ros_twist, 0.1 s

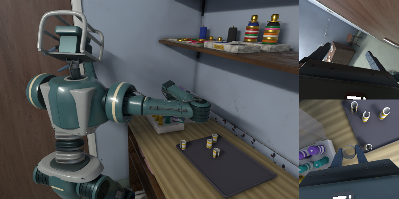R 373 -427 161, 22 -37 -90, -86 -51 0, 37. L 243 329 451, -49 75 -44, 45 -22 -87, 110. Base. Camera -659 -573 667, 88 30 -36, 32 -95 1

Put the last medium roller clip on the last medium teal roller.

right_twist: {linear: {x: 0.177, y: 0.168, z: 0.000}, angular: {x: 0.02, y: -0.03, z: 0.27}}
right_gripper: {position: 0.033}
left_twist: {linear: {x: 0.000, y: 0.000, z: 0.000}, angular: {x: 0.00, y: 0.00, z: 0.00}}
left_gripper: {position: 0.110}
cmd_vel: {linear: {x: 0.000, y: 0.000}, angular: {z: 0.00}}
